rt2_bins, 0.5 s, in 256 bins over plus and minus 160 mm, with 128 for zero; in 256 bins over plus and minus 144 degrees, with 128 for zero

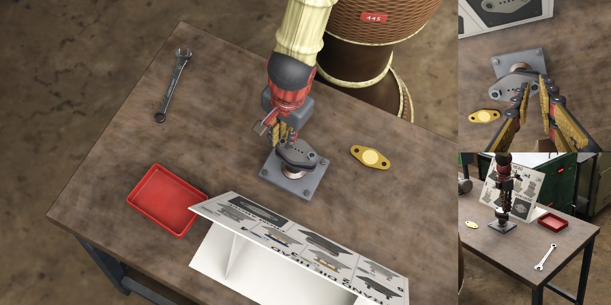R 537 -170 133, -1 0 -100, -49 -87 0, 16. Camera 1139 -167 1356, -41 -8 -91, -15 99 -2

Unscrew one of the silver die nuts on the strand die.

0 128 128 128 128 128 86 195
